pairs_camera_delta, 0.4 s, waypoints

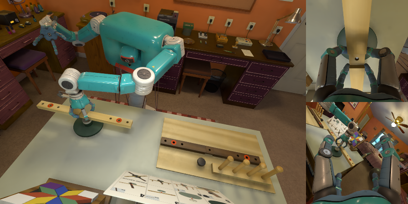R -548 -325 796, 43 72 -54, -90 32 -29, 126, tips 0 -73 123, 72 0 123, 0 72 123, -72 0 123. L -344 58 748, -7 69 72, -55 -63 55, 51, tips 0 32 122, 32 0 122, 0 -32 122, -32 0 122. Base. Camera 1510, 8 -69 -72

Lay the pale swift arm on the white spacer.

R: position x=+0 y=-1 z=+0 | L: position x=+0 y=+6 z=+7 grip=-15 thumb thumb_x=+0 thumb_y=-23 thumb_z=-9 index index_x=-33 index_y=+1 index_z=-16 middle middle_x=+1 middle_y=+33 middle_z=-16 ring ring_x=+33 ring_y=+1 ring_z=-16 | base forward=+0 left=+0 turn_left=+0.0
